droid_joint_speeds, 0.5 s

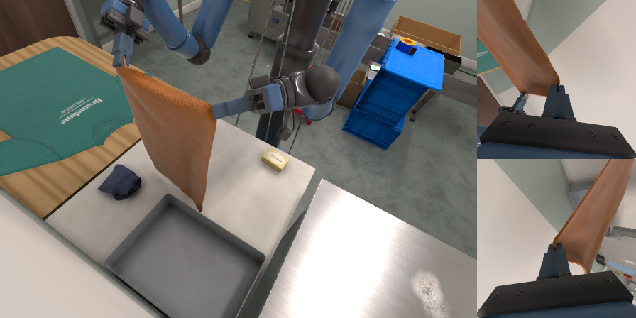R joints 14 24 126 38 -97 -70, 610 -211 456, 75 44 -49, -65 37 -66, 3. L joints -2 16 122 45 -71 -69, 612 52 456, 70 -68 -20, 63 45 64, 3. Torso joints 762. Base. Camera 932 242 800, -56 -22 -80, -50 86 11

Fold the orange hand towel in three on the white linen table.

[0.00, 0.00, 0.00, 0.00, 0.00, 0.00, 1.00, 0.00, 0.00, 0.00, 0.00, 0.00, 0.00, 0.99, 0.000, 0.000, 0.000, 0.000]
